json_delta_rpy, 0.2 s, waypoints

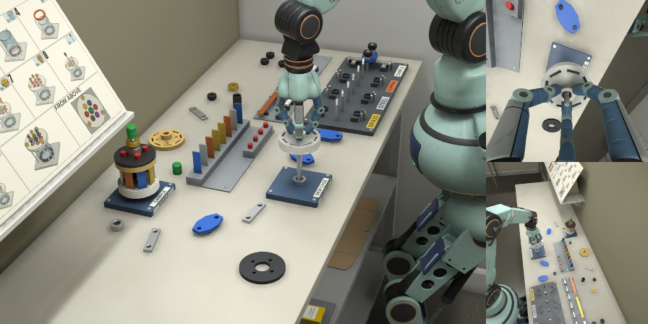R 337 267 154, -1 -1 -100, -90 44 0, 21, tips 0 -19 146, 16 9 146, -16 9 146. Base. Camera 232 1722 977, 13 -84 -52, -99 -13 -4

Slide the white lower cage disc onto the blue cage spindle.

{"arm": {"position": {"x": 0.0, "y": 0.1, "z": -23.9}, "grip": 0.04, "thumb": {"thumb_x": -1.0, "thumb_y": 19.1, "thumb_z": -10.0}, "index": {"index_x": -23.3, "index_y": -14.5, "index_z": -15.9}, "middle": {"middle_x": 24.0, "middle_y": -14.6, "middle_z": -16.0}}, "base": {"forward": -0.1, "left": 0.1, "turn_left": 0.0}}
